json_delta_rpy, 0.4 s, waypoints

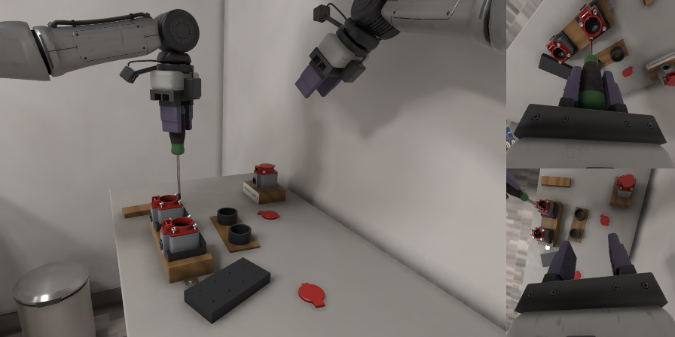R 294 -176 346, 29 60 -74, 91 -42 1, 50. L 197 76 259, -1 -1 -100, 100 -4 -1, 29. Base. Camera -353 -271 372, 91 30 -30, 33 -94 4

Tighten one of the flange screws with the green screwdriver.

{"right": {"position": {"x": -0.5, "y": -0.2, "z": -0.4}}, "left": {"position": {"x": 0.2, "y": -1.2, "z": 0.5}, "rotation": {"roll": 0.5, "pitch": 0.0, "yaw": 37.9}, "grip": 0.00}, "base": {"forward": -0.1, "left": -0.2, "turn_left": 0.0}}
